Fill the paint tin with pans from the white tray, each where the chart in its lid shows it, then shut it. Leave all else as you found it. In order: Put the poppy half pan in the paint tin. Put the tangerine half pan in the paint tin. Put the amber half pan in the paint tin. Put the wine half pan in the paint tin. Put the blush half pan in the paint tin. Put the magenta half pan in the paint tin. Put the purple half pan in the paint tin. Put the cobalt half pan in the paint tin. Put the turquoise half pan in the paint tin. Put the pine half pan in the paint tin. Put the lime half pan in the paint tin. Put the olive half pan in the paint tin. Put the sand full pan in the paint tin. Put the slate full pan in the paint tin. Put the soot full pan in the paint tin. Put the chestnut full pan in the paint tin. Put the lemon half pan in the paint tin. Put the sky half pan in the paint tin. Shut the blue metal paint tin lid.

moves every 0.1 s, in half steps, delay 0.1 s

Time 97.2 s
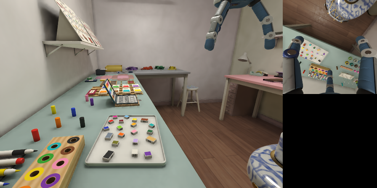C517 R557495342499600500504500400142t500418647i571541647m429541647e629470344

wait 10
R500502500t500506500i495497500m505497500
Rt500512500i490494500m510494500
R500502500i490494500m510494500
Rt500509499i491495499m509495499
Rt500506500i491495500m509495500
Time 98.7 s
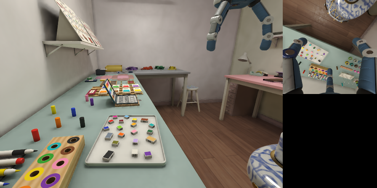C517 R557496342499600500504500400124t500430647i561535647m439535647e629470344

Rt500506500i490495500m510495500
Rt500506500i490494500m510494500
Rt500507500i490494500m510494500
Rt500507500i490494500m510494500
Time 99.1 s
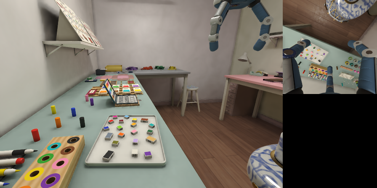C517 R557496342499600500504500400099t500438647i548528647m452528647e629470344

R500502500t500508500i490494500m510494500e506492503
Rt500508500i490494496m510494496e510484503
Rt500509500i490494492m510494492e512478503
Rt500509500i490494488m510494488e512474503
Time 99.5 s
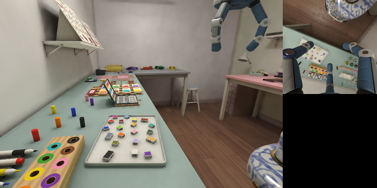C517 R557496342499600500504500400074t500448647i536521643m464521643e630467344

Rt500509498i490494489m510494489e514470505
Rt500511493i490494493m510494493e515466506
R502500500t500512489i490495497m510495497e515464506
Rt500513488i494497499m506497499e515460506
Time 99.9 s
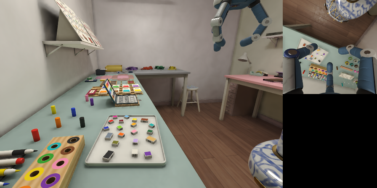C517 R557496342499600500504500400050t500459643i525514633m475514633e633460345

Rt500511492i496498500m504498500e514458505
Rt500508496e514456505
Rt500506499e512456505
Rt500505500e512456503
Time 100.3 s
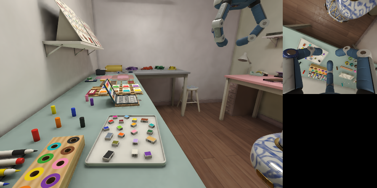C517 R557496342500600500504500400033t500473633i520512633m480512633e636451346

Rt500495502i497498498m503498498e510456503
Rt500503500i499499500m501499500e508456503
Re508456503
R502500500e506456503
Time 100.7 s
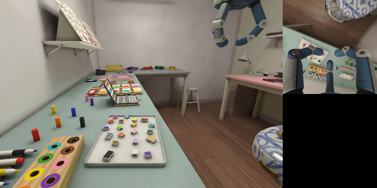C517 R557496342499600500504500400029t500475633i519511633m481511633e637442347

Re506456503
Re504458502
R500498500e502464500
Re500470500
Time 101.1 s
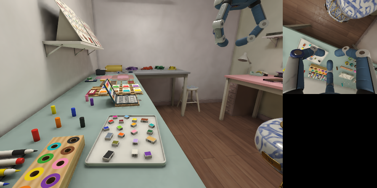C517 R557496342500600500504500400028t500477633i519511633m481511633e638434347

Re500476500
Re500480500
R500498500
Re500490500
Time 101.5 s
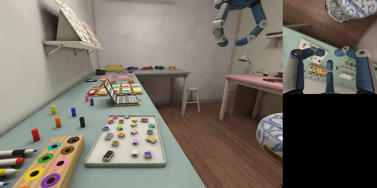C517 R557496342499600500504500400028t500477633i519511633m481511633e638430347

hold
hold
hold
hold
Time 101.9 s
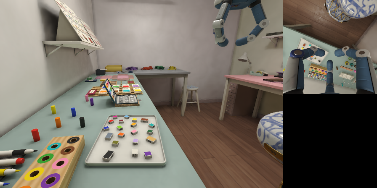C517 R557496342499600500504500400028t500477633i519511633m481511633e638429347

B501497500
B506490500
B512479500
R498500504 B518468500
B523458500
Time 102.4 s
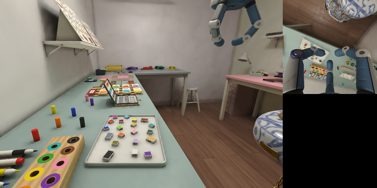C517 R552496350499600500504500400028t500477633i519511633m481511633e633429355

B528450500
B531445500
B533442500
B533441500
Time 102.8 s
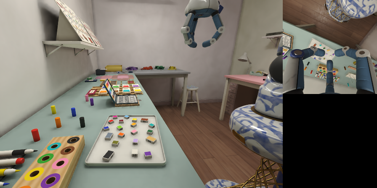C517 R541496368499600500504500400028t500477633i519511633m481511633e620429376

B531443500
B528448500
B525455500
B521463500
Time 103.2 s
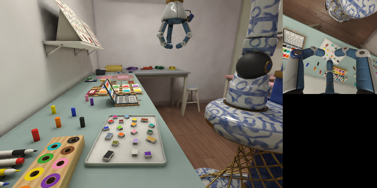C517 R527496391499600500504500400028t500477633i519511633m481511633e607429398

B515473500
B508485500
hold
hold
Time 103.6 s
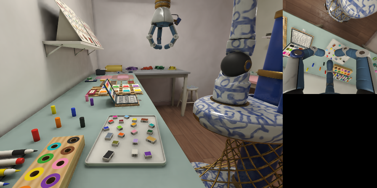C517 R521496400500600500504500400028t500477633i519511633m481511633e602429405

hold
hold
R491508493
R480518482500502500500
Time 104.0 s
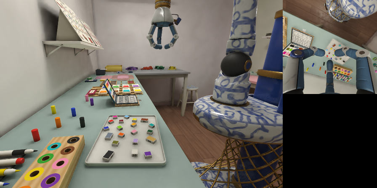C517 R521496400499600500504500400028t500477633i519511633m481511633e602429404

R461536466500506500500
R449548454500512500500
R437560445500518500500
R432564440500522500500
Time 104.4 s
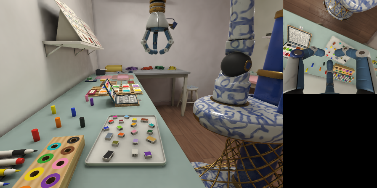C517 R511505391500600500496500400028t500477633i519511633m481511633e590430399

R430568438500524502500
R430568436500524502500
R432568438498524502500
R430568438498524502500
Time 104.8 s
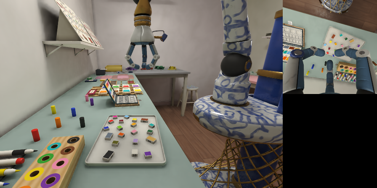C517 R497519378501600500479501402028t500477633i519511633m481511633e574436390

R430568440500522502500
R434568443500520502500
R443560450498518502500
R454550457498514502500
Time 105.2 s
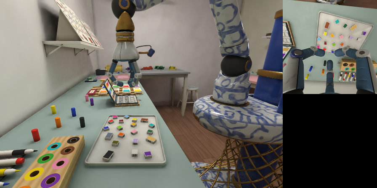C517 R483533366501600500465500406028t500477633i519511633m481511633e558446381

R467538470500508502500
R478526482
R489516491
R494508495
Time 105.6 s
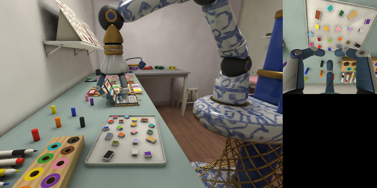C517 R478539361500600500462500407028t500477633i519511633m481511633e553451378

hold
hold
hold
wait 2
R497508508500502500500t500501500
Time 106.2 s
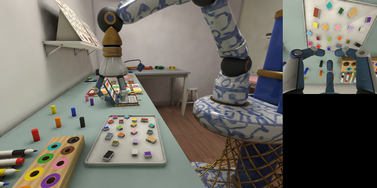C517 R478540361500600500462500407028t500477633i519511633m481511633e553451378

R492518517500506500500
R485534531500516500500
R478546540500526500500
R475554546500532500500
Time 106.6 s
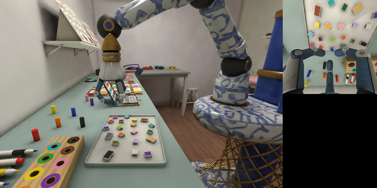C517 R475546367500600500452500412028t500478633i519511633m481511633e549454379

R477556544500532500500e472528499
R482554538500530500500
R487548529500524502500
R490536519500516502500
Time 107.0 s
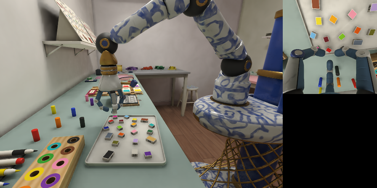C517 R471557374500600500435500424028t500478633i519511633m481511633e544460379

R495524510500510500500
R498516504500504500500
R500510502
hold
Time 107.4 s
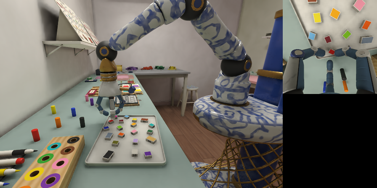C517 R470561376500600500432500427028t500478633i519511633m481511633e542462379

hold
R500500500
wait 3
R500506502500498500500
R502514504
R502520502500498502500
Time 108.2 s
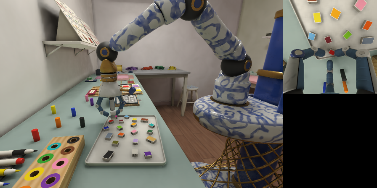C517 R470563376500600500433500426028t500478633i519511633m481511633e541462379

R502518500
R500514500
R500510502t500503500i497498500m503498500
R500508500t500505500i495497500m505497500
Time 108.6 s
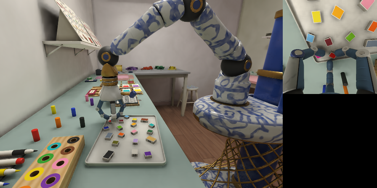C517 R470566376499600500433499426028t500478633i519511633m481511633e541463379

hold
R500502500t500504500i495497500m505497500
Rt500504500
Rt500500499i497499498m503499498
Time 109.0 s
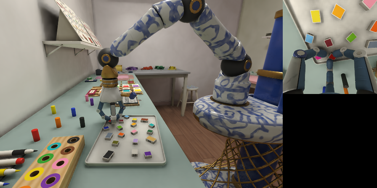C517 R470567376499600500433499426017t500484633i515508633m485508633e541464379

Rt500501498i495498496m505498496
hold
hold
hold
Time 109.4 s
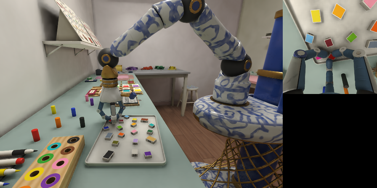C517 R470567376499600500433499426015t500485631i515506633m485506633e541464379

R502484502
R503466510500504500500
R506452539500512500500
R509448569500522498500
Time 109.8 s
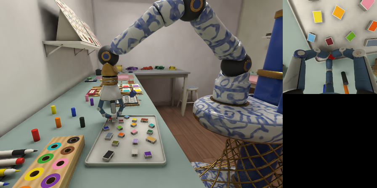C517 R471563378499600500432499427015t500485631i515506632m485506632e543460381

R514450594500530498500
R517458604500534498500
R516464610500536500500e513478534
R516470610500538500500
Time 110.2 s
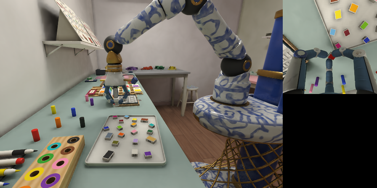C517 R473553397500600499418499443015t500485631i515506632m485506632e546454389

R518476611500538498500
R518480615502538498500
R516486614502536500500
R516492610500534500500
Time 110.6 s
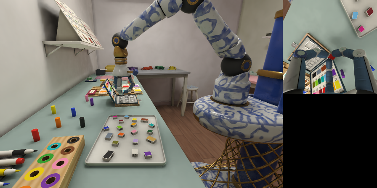C517 R477548424500600500404500471015t500485631i515506632m485506632e547452397

R516500598500528500500
R513510582502522498500
R508516555
R505516533500504500500
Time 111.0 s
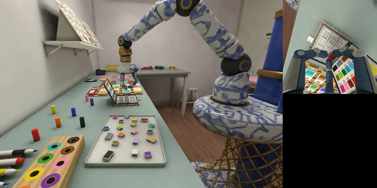C517 R480549441500600500401500486015t500485631i515506632m485506632e544454404

R503514514
R501510506
R500506502
hold
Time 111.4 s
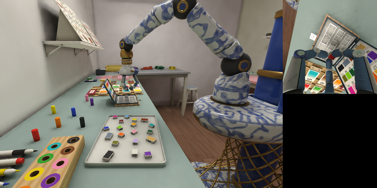C517 R480552443500600500401500487015t500485631i515506632m485506632e543455405

hold
hold
hold
R490508499
R478518498
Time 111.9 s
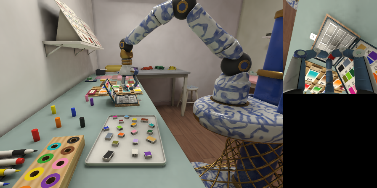C517 R480552443500600500401500487015t500485631i515506632m485506632e543456405

R464532498
R460542498
R468540499502500502500
R480530498
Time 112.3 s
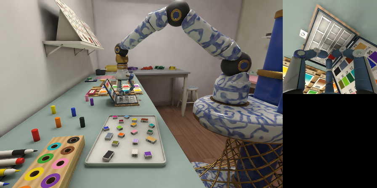C517 R472560443500600500401500486015t500485631i515506632m485506632e537463407

R492516499
R496510500
hold
hold
